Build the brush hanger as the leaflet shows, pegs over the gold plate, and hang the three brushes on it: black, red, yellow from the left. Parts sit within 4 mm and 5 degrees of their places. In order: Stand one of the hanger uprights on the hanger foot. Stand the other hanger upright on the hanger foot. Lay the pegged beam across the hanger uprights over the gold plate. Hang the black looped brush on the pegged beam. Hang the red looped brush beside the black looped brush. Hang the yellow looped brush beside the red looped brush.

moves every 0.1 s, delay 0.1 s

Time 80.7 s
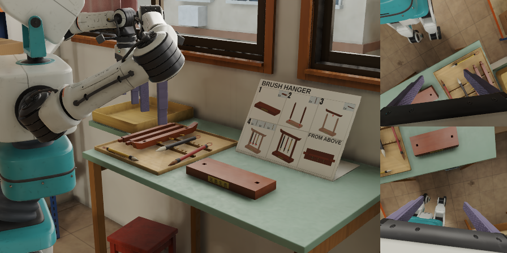C517 R473595571500600500541500409128e482541497 L446603652499600500459500591128e384546693

R498498501 L497499501
hold
hold
hold
hold
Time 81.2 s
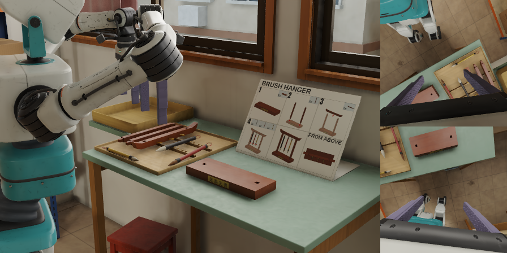C517 R472595571500600500541500409128e481541497 L445603652500600500459500591128e383546693

hold
hold
L501501498499500500500
L502502494497501500500
L503504488494502499500
L504506482491502499500
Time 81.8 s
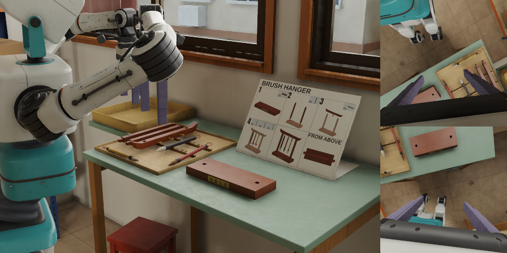C517 R472595571500600500541500409128e481541497 L446604649501600495460505592128e383548693

L505508475488502499500
L507508469484502498500
L508506464481502497500
L509503459479502497500
L511499455476501496500
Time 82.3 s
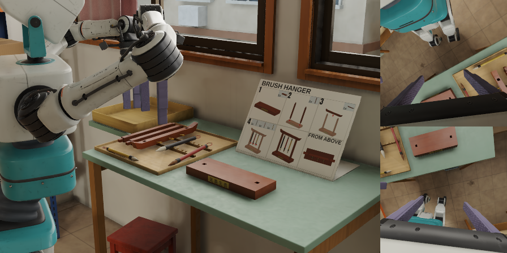C517 R472595571500600500541500409128e482541497 L450607631504594465465534587128e385555696

L513494454473499496500
L516488455471496496500
L519481458470494495500
L523475463468491495500
L528471471467488496500
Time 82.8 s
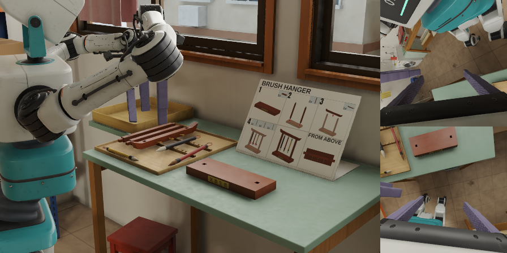C517 R472595571500600500541500409128e482541497 L460599608516561422464577553128e385568699

L534468483467484496500
L539468497468480497500
L543471512469476499500
L547477527471473501500
L547486539474471502500
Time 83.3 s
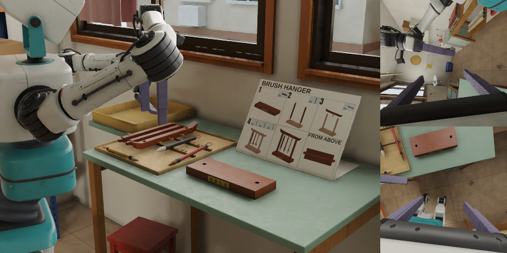C517 R472595571500600500541500409128e482541497 L482583609552510415460591486128e380584700

L543495548477470501500
L536502552482470501500
L529508555487471501500
L523513559491470503500
L518519569491468507500e483516497
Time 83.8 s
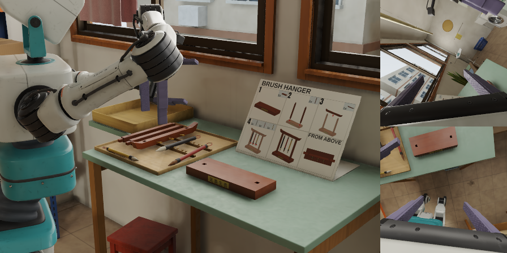C517 R472595571500600500541500409128e482541497 L500586639590491456479579442128e371597699

L513521582487467511500e483515497
L507527592481467516500e486508498
L499528595477467517500e488501500
L489531592475467517500e491499500
L479533584474468517500e492497501
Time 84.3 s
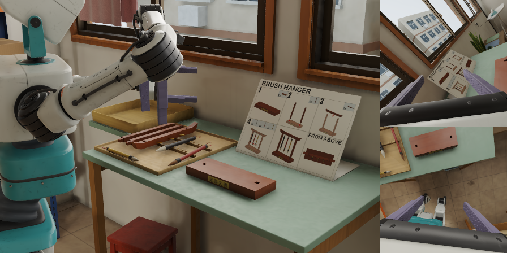C517 R472595571500600500541500409128e482541497 L500600687598514516507549413128e363600698

L470535572474470516500e493496501
L463535560476472516500e493496501
L459534548477475515500e494498500
L458532535479477514500
L457529526481479514500
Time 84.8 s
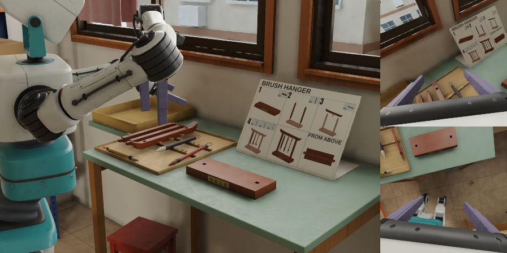C517 R472595571500600500541500409128e482541497 L480620717572554544543515411128e358598698

L459524517482482513500e496496501
L461520511484484512500e497499500
L464517506486486511500e498499500
L469513502489489509500e498498500
L474510500491491508500e499499500
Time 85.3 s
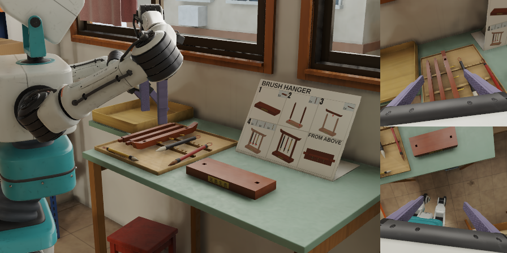C517 R472595571500600500541500409128e482541497 L459630722546579541565502424128e356596699

L479507499492493507500e500500500
L484505498494495505500
L489504498496496504500
L494501499
hold
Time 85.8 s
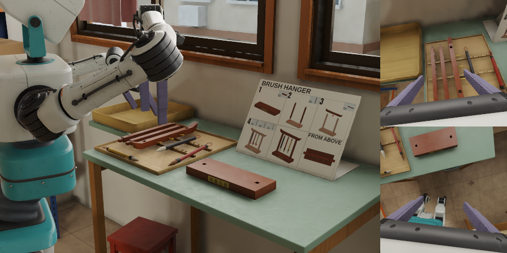C517 R472595571500600500541500409128e482541497 L451633721535586536571500430128e355596699

hold
L501503502500500500460
L503508504500500500460
L505515506500500500460
L507519508500500500460
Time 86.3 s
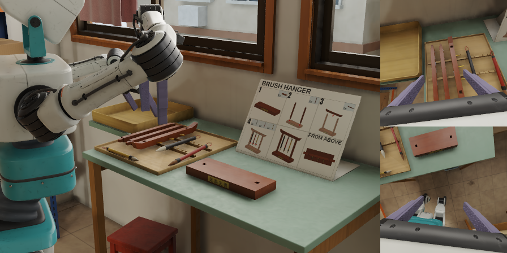C517 R472595571500600500541500409128e482541497 L452636723535587536572500430102e356597698

L508522509500500500460
L508523510500500500460
L509524509500500500470
L509524510
L509524510
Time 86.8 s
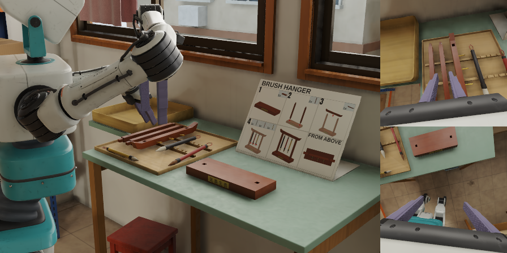C517 R472595571500600500541500409128e482541497 L457649728535587535571500430033e359602697

L509524510
L509522509
L508519508
L507517507
L506515506
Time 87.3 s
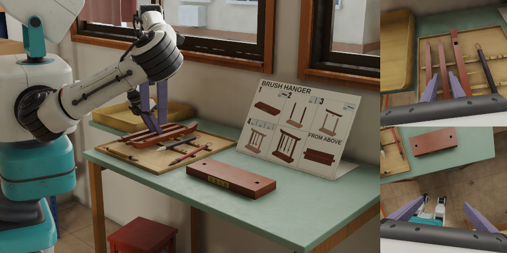C517 R472595571500600500541500409128e482541497 L461661733535587535571500430033e364608695

L505511505
L503507503
L501503501
hold
L500500500
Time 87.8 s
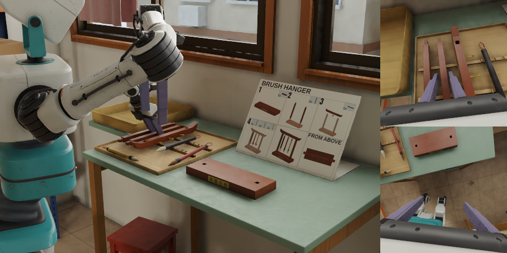C517 R472595571500600500541500409128e482541497 L463665734535587536572500430033e366609695

L500500500500499500467
hold
hold
hold
hold
hold
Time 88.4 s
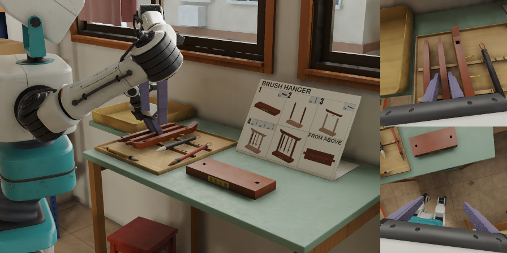C517 R472595571500600500541500409128e482541497 L463665734534587536572500431019e366609695

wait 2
L500495500
L501490499499500500500
L503481496498499499500
L506473490495497497500
L512466480491494494500
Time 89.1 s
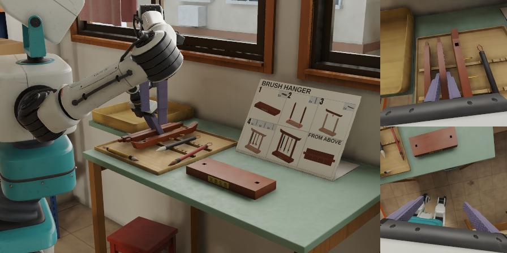C517 R472595571500600500541500409128e482541497 L464659733535587534573498432019e367607695

L518462470487491492500
L524462461483489491500
L529464454480487491500
L531467450479486491500
L532469449478486491500
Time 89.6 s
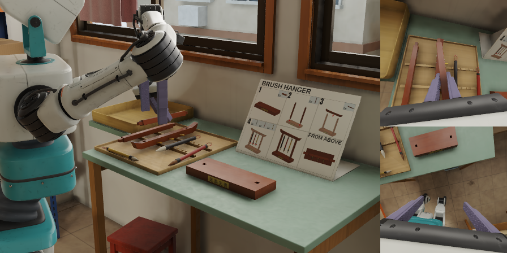C517 R472595571500600500541500409128e482541497 L474641716543588519581471450019e375607695

L533471448477487492500
L534474447477487494500
L535477447477487495500
L535479446477487496500
L535482446477488497500e535507477
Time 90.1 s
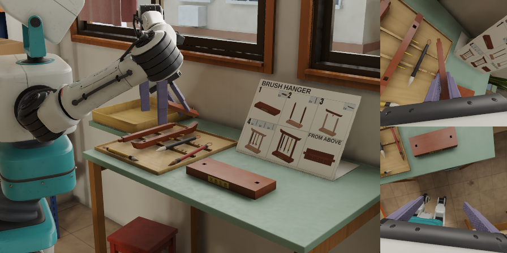C517 R472595571500600500541500409128e482541497 L495624685554584492584445495019e398610687

L536484445477489498500
L537488445477489499500
L537489445477489500500
L537491445477490500500
L537494445478491501500
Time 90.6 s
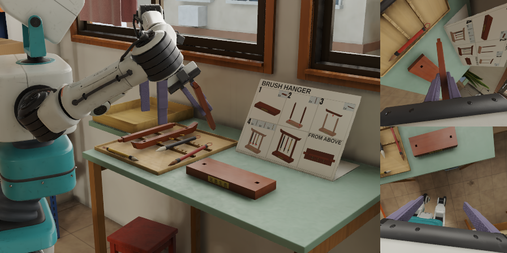C517 R472595571500600500541500409128e482541497 L516617654560574469579451537019e416612672

L537496446478491502500
L538497446478492503500
L538500446479493504500
L537502447479493504500
L535505450481494504500
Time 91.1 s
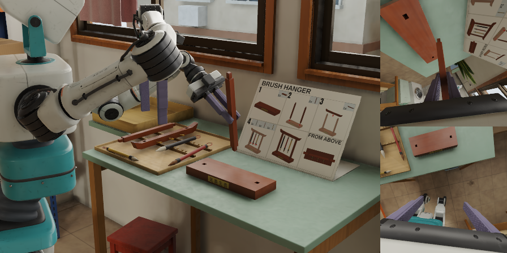C517 R472595571500600500541500409128e482541497 L537616624562560449574478563019e430610653

L531508456483495504500
L524510467487496503500
L517512478492497502500
L510509489496498501500
L504506497
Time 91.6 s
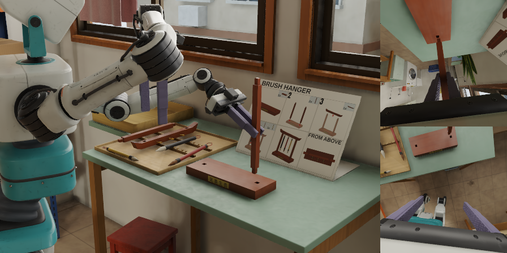C517 R472595571500600500541500409128e482541497 L551621605562550440570500571019e436605641

L500504501
L499503501
hold
hold
hold
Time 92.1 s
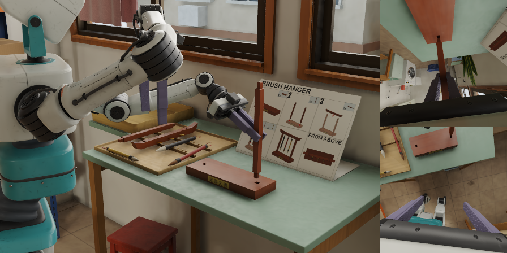C517 R472595571500600500541500409128e482541497 L551623605562550440570500572019e436606641

L501501500
L501502500
L500504499
L500508499
L501510499499500499500
L500510499
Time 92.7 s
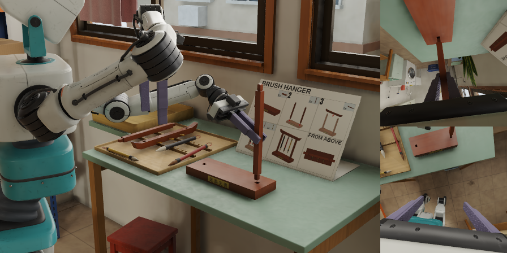C517 R472595571500600500541500409128e482541497 L551625604562550440570500572019e436607640

L500510499500500500500
L500510500
L500509500
L500508500
L500506500
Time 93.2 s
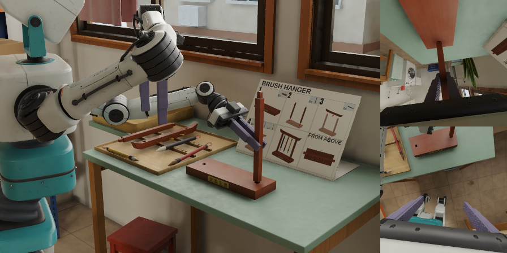C517 R472595571500600500541500409128e482541497 L551631604562549439570500572019e435609639

L500504500
hold
L500503501
hold
hold
L500503500500500500517
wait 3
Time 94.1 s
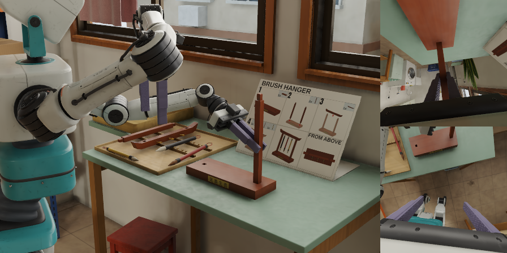C517 R472595571500600500541500409128e482541497 L551632604562549439570500572025e435609639

hold
hold
L499499502
L496498504
L492495508
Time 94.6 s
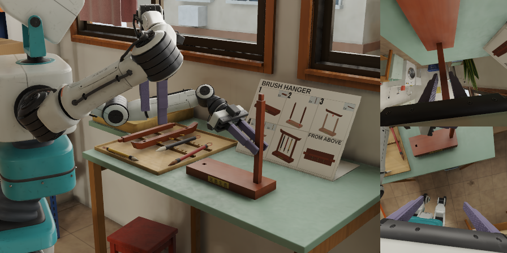C517 R472595571500600500541500409128e482541497 L551632605563549439570500572036e434610640

L488491512
L483489519503501499500
L476491526507501498500
L471495534511502496497
L466501542516504494500
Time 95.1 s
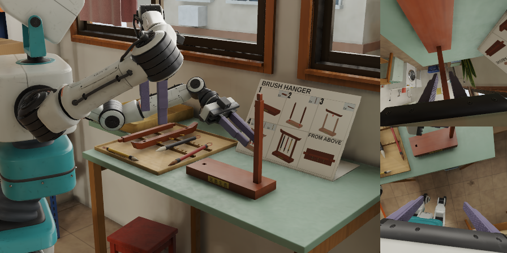C517 R472595571500600500541500409128e482541497 L541627615563552443570493571036e427618649

L463505547521505493500
L461508550525506493500
L460510551527507493500
L460510552527508494500
L460510553527509496500
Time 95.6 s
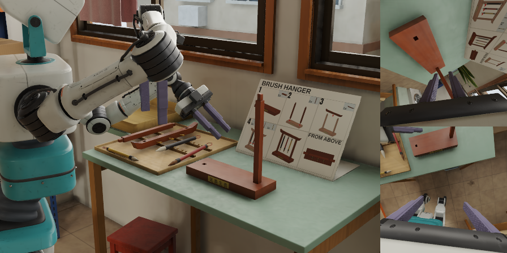C517 R472595571500600500541500409128e482541497 L520631641567565463573455552033e408625668

L460509553527509497500e465499531
L459509553527509498500e463497529
L459509554527509500500e461492528
L459509554527510501500e460488527
L459509553527511502500e458486525
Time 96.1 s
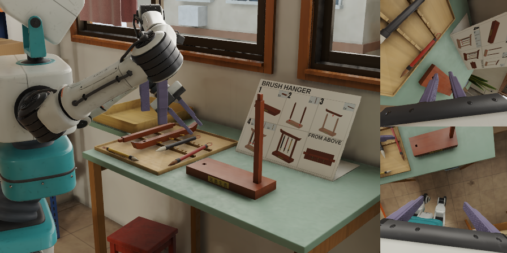C517 R472595571500600501541500409128e482541497 L497635670565575489576436511033e386622684

L459508553526511504500e458484522
L459507553525510505500
L459508553525510506500
L458508552525511507500
L458508552525511508500
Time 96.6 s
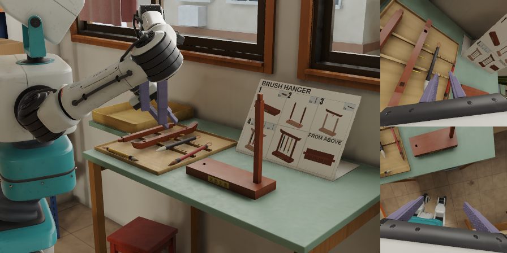C517 R472595571500600500541500409128e482541497 L474640699558580515579449465033e361611694

L458507553525510510500
L460508551523510511500
L462509549521510511500
L468511542518508510500
L477513532514506508500
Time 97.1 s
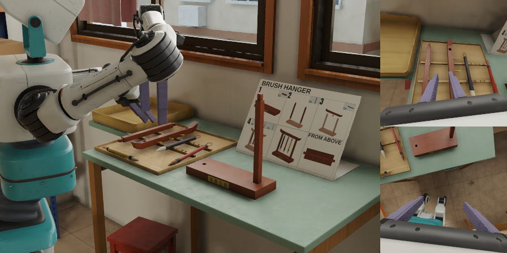C517 R472595571500600500541500409128e482541497 L453644724549579537575483436033e345595697

L486513522509503505500
L493510512504501502500
L498507505501500501500
L500504502
hold
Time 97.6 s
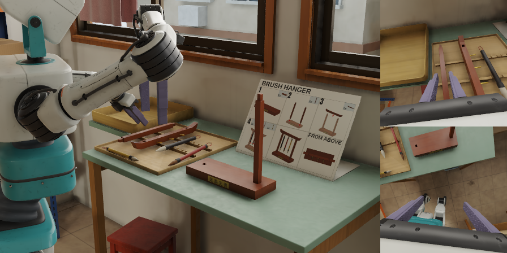C517 R472595571500600500541500409128e482541497 L446650735545577545572499430033e341590697

hold
hold
L502504502
L505508505
L509514508501500500500
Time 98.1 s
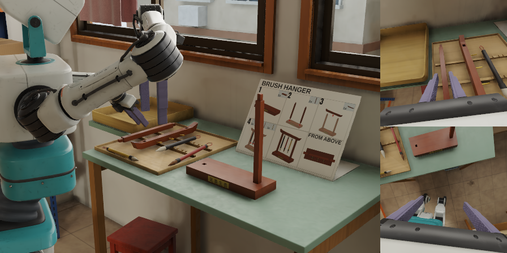C517 R472595571500600500541500409128e482541497 L447652736545577545572499430033e343593696

L511517511
L511518511e512526496
L510517510
L509515508
L508512508
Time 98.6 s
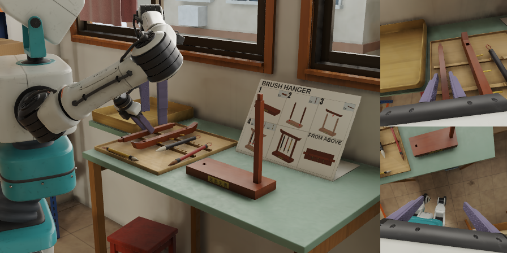C517 R472595571500600500541500409128e481541497 L453661741545577546572500430033e349605695

L506509506500500500500
L503507503
hold
hold
hold
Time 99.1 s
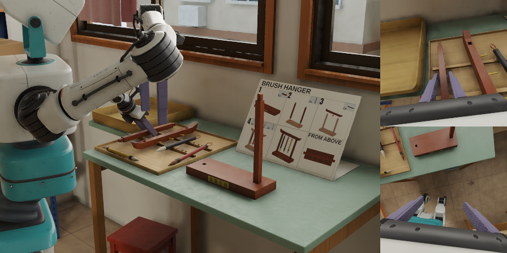C517 R472595571500600500541500409128e481541497 L454664743545577546572500430033e351608694

L500500501500500500467
hold
hold
hold
hold
hold
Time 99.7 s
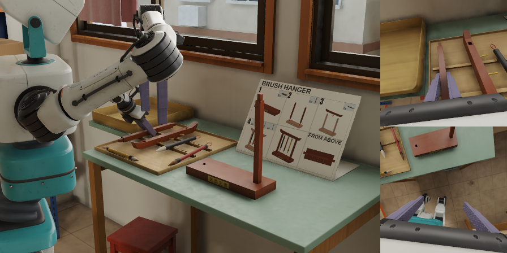C517 R472595571500600500541500409128e481541497 L454664743545577546572500430019e351608694

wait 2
L500495500
L501490499
L503482496498499499500
L505476491495498497500
L510470482491495495500
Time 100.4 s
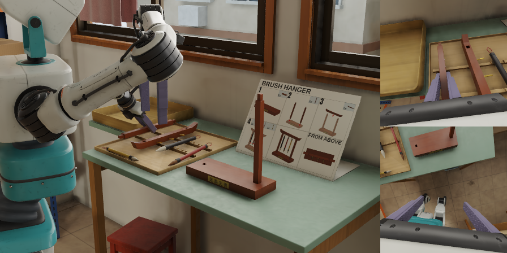C517 R472595571500600500541500409128e481541497 L456657741546577544573496432019e351605695

L515468473487493493500
L520469464482491492500
L524471459478489491500
L525473456476488491500
L525475455476488492500
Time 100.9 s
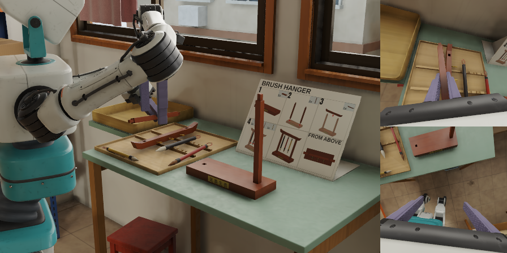C517 R472595571500600500541500409128e481541497 L467641722552582525581463454019e361608695

L525476455476488494500
L525478455476488495500e534511493
L525480456475487496500e534511491
L524481456475487497500e534509490
L524483455475488499500
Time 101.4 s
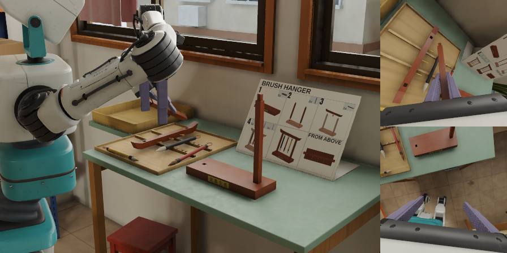C517 R472595571500600500541500409128e482541497 L481629697557582499582443497019e379613692

L524484455475488500500
L524486456475488501500
L524487456475488501500
L524489455475489503500
L524491455475489504500
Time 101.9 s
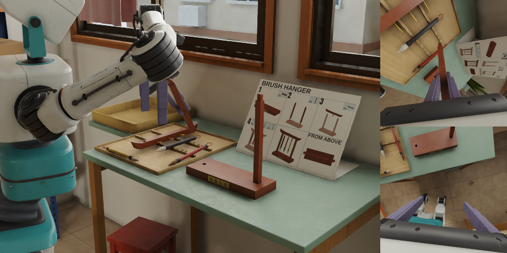C517 R472595571500600500541500409128e482541497 L493622675558578476579452538019e393615686

L524493455475489506500
L523494456475490507500
L521497460477491507500
L519500464480492507500
L514505472485494506500
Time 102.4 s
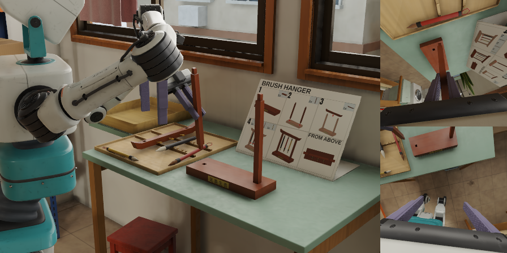C517 R472595571500600500541500409128e481541497 L507620650555567451572490568019e410618673

L510508481490496504500
L505508491494498502500
L501506497
hold
L500501500
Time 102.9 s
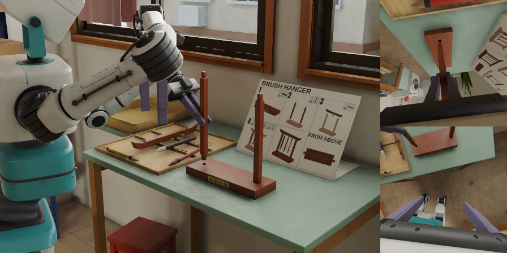C517 R472595571500600500541500409128e482541497 L510623644555564446570500572019e411621670

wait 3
L500501500
L500503500
L500506500
L500508501
L500509501500499500500
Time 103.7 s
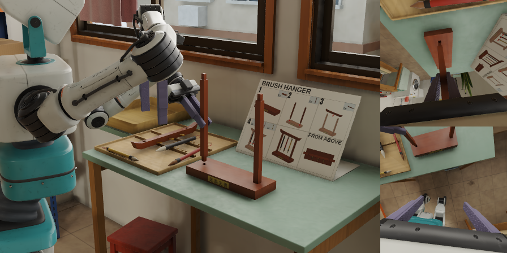C517 R472595571500600500541500409128e481541497 L510625644555564446570500571019e410622670

L500509500
L500510500
L500510500
L500509500
L500508500
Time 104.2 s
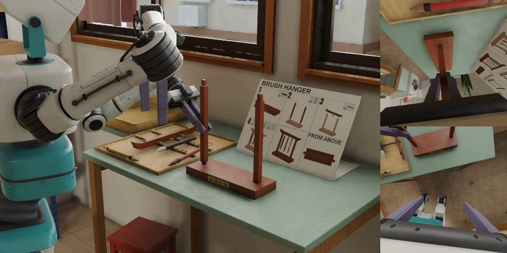C517 R472595571500600500541500409128e481541497 L510630644555564447569500572019e408625669

L500506500
L500503500
L500504500
hold
hold
L500504500500500500517
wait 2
